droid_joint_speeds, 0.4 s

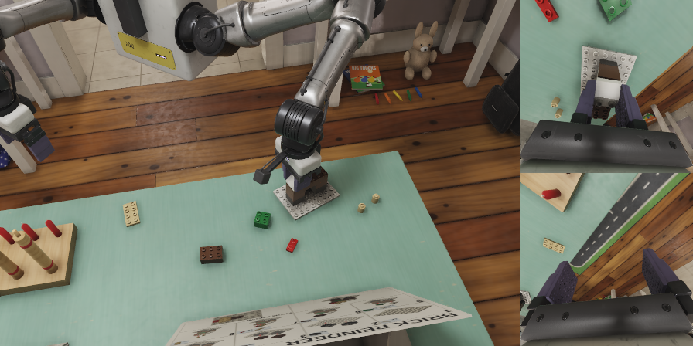R joints 104 -2 -83 66 -80 102 -111, 543 96 194, 0 0 -100, 0 -100 0, 94. L joints 33 121 -48 114 110 -71 -28, 275 598 87, 0 0 -100, -46 -89 0, 30. Torso joints 83. Base. Camera 775 846 805, -51 -36 -78, -52 85 -5

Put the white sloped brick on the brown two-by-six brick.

[0.00, -0.02, 0.00, -0.02, 0.00, 0.00, -0.01, 0.00, 0.01, 0.02, 0.05, -0.03, 0.05, -0.07, -0.03, 0.99, 0.001, 0.000, 0.000, 0.000]
